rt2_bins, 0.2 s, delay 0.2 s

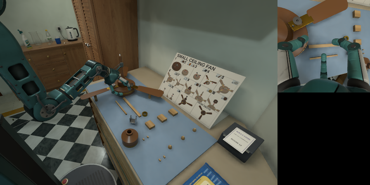R 481 112 115, 52 -25 -82, -47 -88 -4, 67, tips 0 -56 153, 30 18 152, -30 17 153. Base. Camera 200 -506 566, 43 69 -58, 84 -54 -2

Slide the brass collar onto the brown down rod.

0 140 98 115 148 150 88 139 128 128 128 128 128 128 128 128 128 128 128 128
